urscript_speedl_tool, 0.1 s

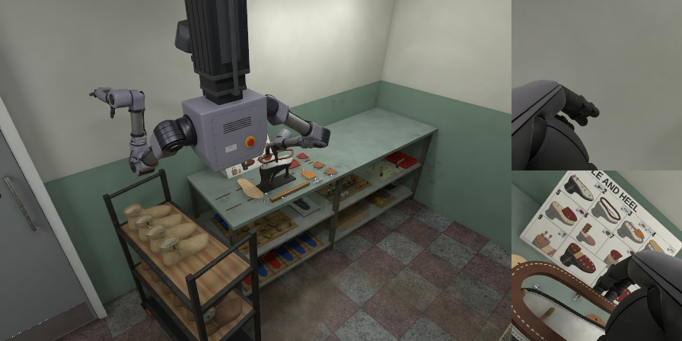R 72 1014 1743, 0 100 5, -53 -4 84, 79, tips 15 -2 125, 24 91 125, 5 93 125, -12 43 55, -28 40 51. L -708 499 1381, -53 75 40, 45 64 -62, 96, tips 15 12 123, 26 -105 124, 5 -106 125, -16 -106 122, -40 -102 103. Base. Camera 1232, -2 54 84, 100 3 0

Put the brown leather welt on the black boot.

speedl(in_tool([0.005, -0.007, 0.071, 0.01, -0.04, 0.00]), a=5) # right
rq_move(84) # right
set_thumb([0.000, 0.000, 0.000]) # right
set_index([0.000, 0.000, 0.000]) # right
set_middle([0.000, 0.000, 0.000]) # right
set_ring([0.000, 0.000, 0.000]) # right
set_little([0.000, 0.000, 0.000]) # right
speedl(in_tool([0.000, 0.000, 0.000, 0.00, 0.00, 0.00]), a=5) # left
rq_move(0) # left
set_thumb([0.000, 0.000, 0.000]) # left
set_index([0.000, 0.000, 0.000]) # left
set_middle([0.000, 0.000, 0.000]) # left
set_ring([0.000, 0.000, 0.000]) # left
set_little([0.000, 0.000, 0.000]) # left
set_base([0.000, 0.000, 0.00])
